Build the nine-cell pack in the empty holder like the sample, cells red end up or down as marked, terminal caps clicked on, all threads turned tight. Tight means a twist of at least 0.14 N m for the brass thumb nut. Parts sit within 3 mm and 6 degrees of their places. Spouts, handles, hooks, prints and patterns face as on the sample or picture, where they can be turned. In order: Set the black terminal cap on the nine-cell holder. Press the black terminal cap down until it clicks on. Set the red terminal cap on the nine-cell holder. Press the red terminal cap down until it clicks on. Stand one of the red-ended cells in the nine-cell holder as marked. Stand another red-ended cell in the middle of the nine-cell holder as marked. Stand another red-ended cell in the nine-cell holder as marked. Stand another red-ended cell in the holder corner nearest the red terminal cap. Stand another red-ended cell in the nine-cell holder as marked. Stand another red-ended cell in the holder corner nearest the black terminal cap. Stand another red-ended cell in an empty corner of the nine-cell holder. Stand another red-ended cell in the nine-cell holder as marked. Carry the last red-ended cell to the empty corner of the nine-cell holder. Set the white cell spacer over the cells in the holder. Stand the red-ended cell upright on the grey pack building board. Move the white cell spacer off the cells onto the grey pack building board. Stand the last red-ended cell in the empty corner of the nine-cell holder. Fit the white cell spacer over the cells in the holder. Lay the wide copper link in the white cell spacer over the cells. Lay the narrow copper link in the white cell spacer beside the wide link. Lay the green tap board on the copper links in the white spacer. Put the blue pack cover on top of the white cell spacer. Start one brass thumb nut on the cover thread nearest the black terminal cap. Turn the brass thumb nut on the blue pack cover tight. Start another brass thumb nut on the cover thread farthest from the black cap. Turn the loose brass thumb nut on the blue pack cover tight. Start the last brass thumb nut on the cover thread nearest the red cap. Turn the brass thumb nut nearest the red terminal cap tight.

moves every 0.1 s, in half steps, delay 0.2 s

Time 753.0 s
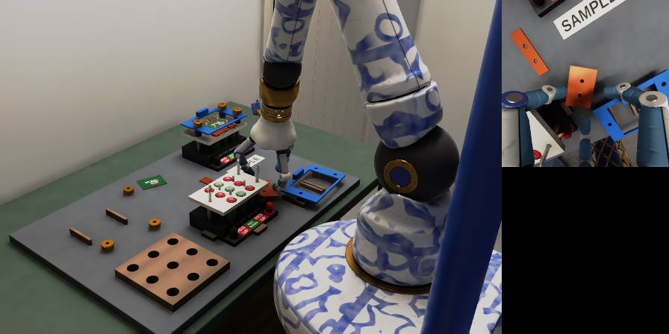C529 R512642497495599512599507488059t500462640i533519639m467519639e526515442

hold
R500500500
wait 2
R500510500500496500500
R501518502
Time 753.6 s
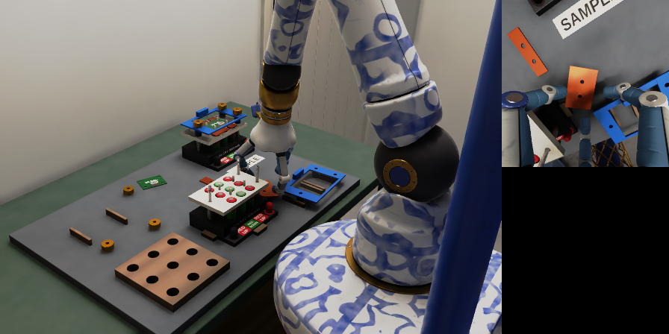C529 R512643497494599512599507488059t500462640i533519639m467519639e526515443

R501520502500496500500
R500518500
R500510500
hold
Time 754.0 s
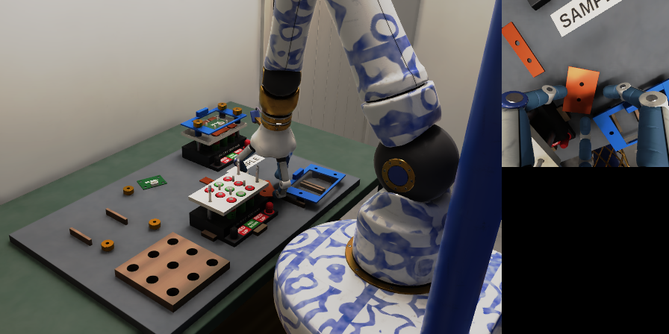C529 R512647498494599512599507491059t500462640i533519639m467519639e525517446

hold
R500500500
R500504500
R500510500
R500508500
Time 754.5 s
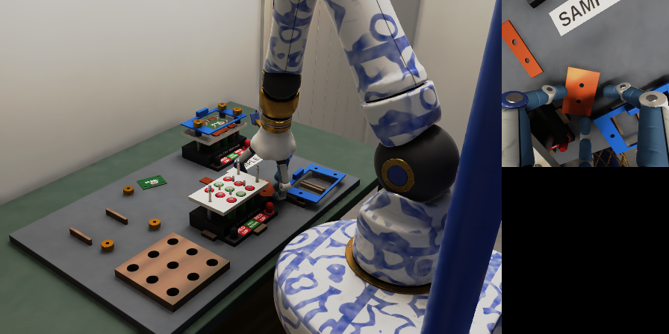C529 R512648498494599512599507491059t500462640i533519639m467519639e525517447

hold
hold
hold
hold
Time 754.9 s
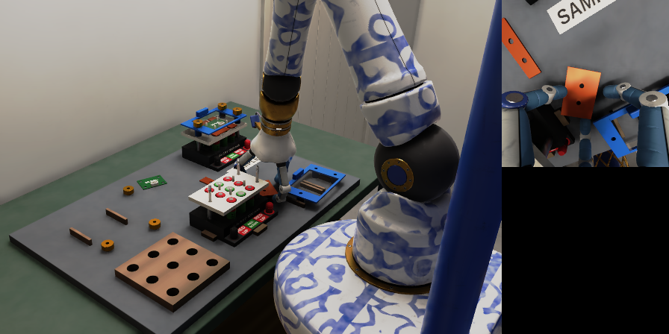C529 R512649498494599512599507491059t500462640i533519639m467519639e525518448

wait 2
Rm500501501
R498500501
R494500506
R490500514
R488502518
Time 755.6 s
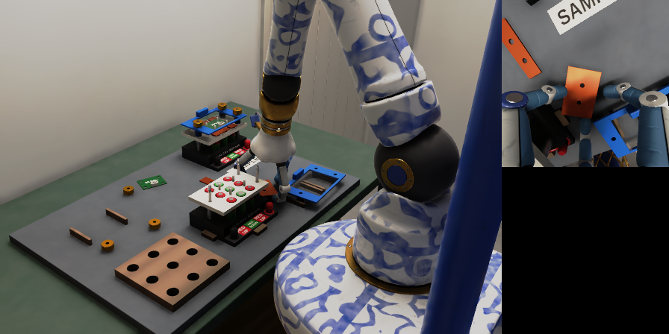C529 R512649498494599512599507491060t500462640i533519639m467520640e524518448

R489502517m500499500
R489502517m501498500
R490502514
Rm502497500
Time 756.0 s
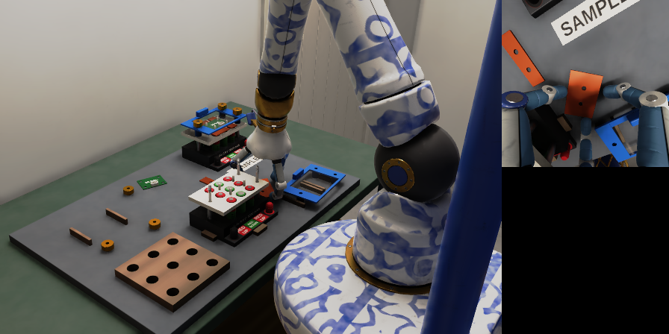C529 R509649501494599512599507491061t500462640i533519639m466521640e522520449

R497500502
R500494500m502497500
R502490499m501499500
hold
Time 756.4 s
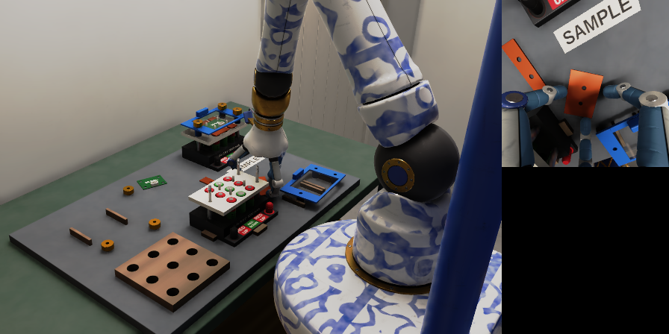C529 R508649502494599512599507491059t500462640i533519639m467519640e522520449

Rm500501500
hold
hold
R500480500502498499500
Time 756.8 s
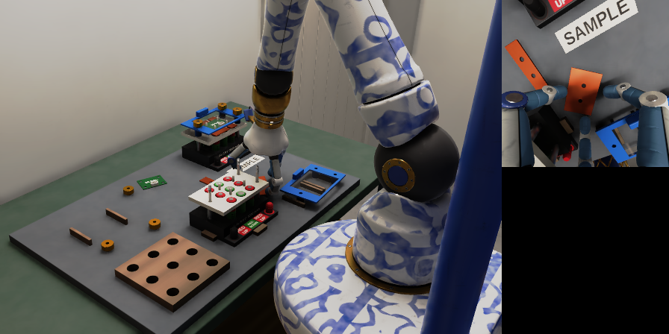C529 R508648502494599512599507491059t500462640i533519639m468518640e522519448

R500458500501490497500
R498440501499462496500
R497434507500434493500
R498446508501418490500
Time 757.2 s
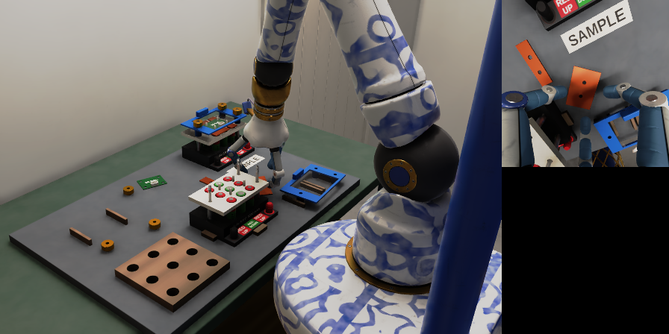C529 R508642502494599512600506498059t500462640i533519639m468519640e523517445

R497468509501410487500
R495484510501406487500
R497492509500404488500
R495498508499404491500
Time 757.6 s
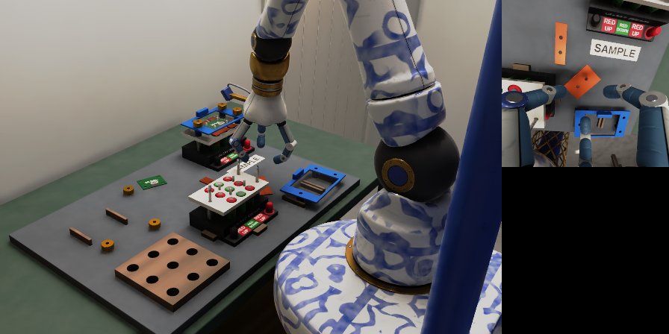C529 R507632504496599510582498558059t500462640i533519639m468519640e530513442

R495504508497404492500
R497506509497404492500
R497508509498404494500
R497510507498406494500
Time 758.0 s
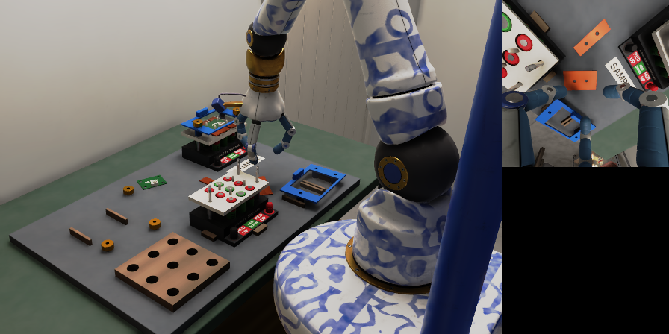C529 R507632506497600506522495597059t500462640i533519639m468519640e533514446

R497514507498404494500
R497516509498404497500
R497520509496406498500
R495526508498410497500
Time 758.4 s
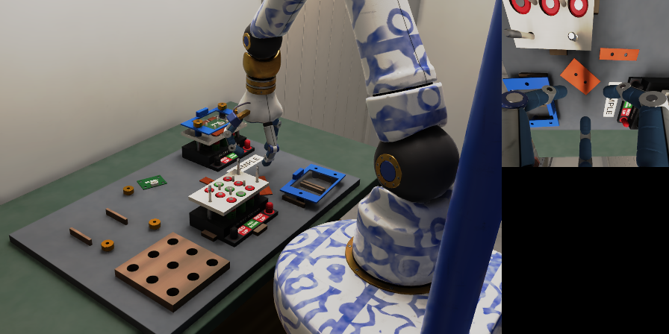C529 R506634507499600503451496587059t500462640i533519639m468519640e534516452

R497532507498420497500
R498530504497446499500
R499526503498472501500
R498518501500488500500
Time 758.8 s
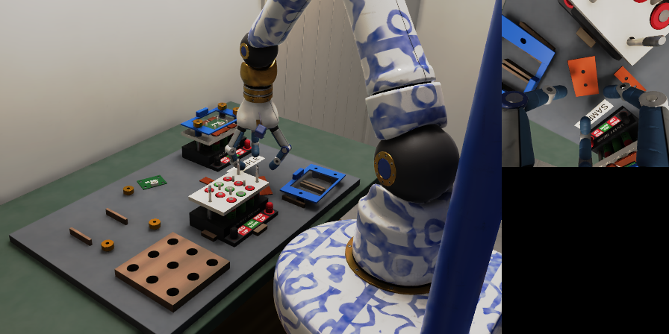C529 R505641509500600500409500541059t500462640i533519639m468519640e536520459

R498510501500494500500
R500506500500496500500
hold
hold
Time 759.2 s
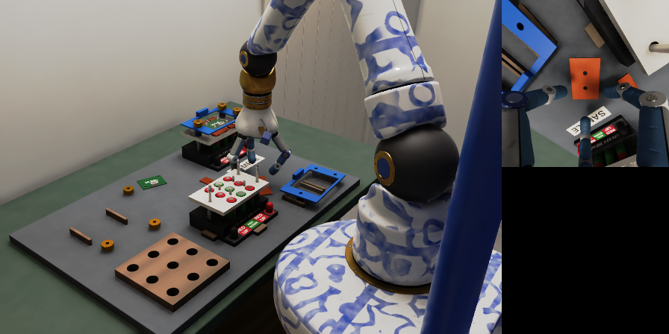C529 R505644509500600500405500532059t500462640i533519639m468519640e536522463

hold
R501514497500498500500
R502528496
R501528497
R500520500
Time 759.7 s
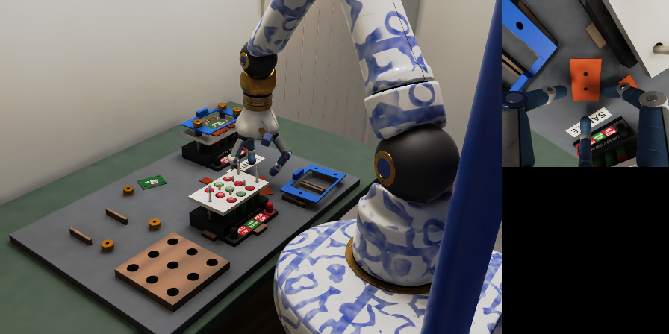C529 R505646509500600500405500531059t500462640i533519639m468519640e536523463

R500516500
R500512500
R500510500
Rm499500500
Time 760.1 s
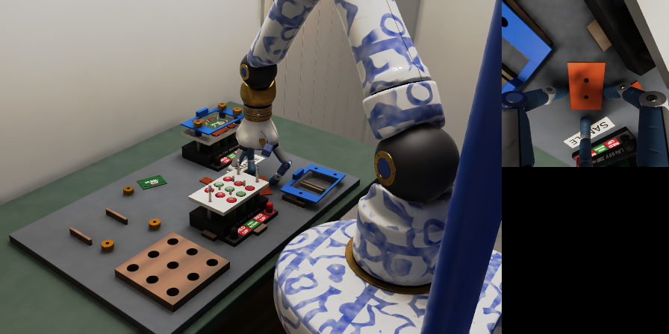C529 R505650509500600500405500531059t500462639i533519639m468519639e534525465

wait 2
R500510500t500504496i495497494m504497494
Rt500506494
Rm505497494
Ri497498498m503498498
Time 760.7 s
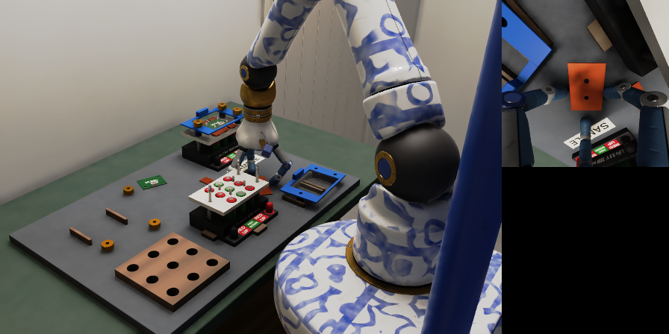C529 R506651509500600500405500531053t500464636i529517635m471517635e534526466

Rt500502501i499499500m501500500
Rt500501504i496496498m503498499
Rt500502503i495496498m504498499
Rt500503501i493494496m505497497
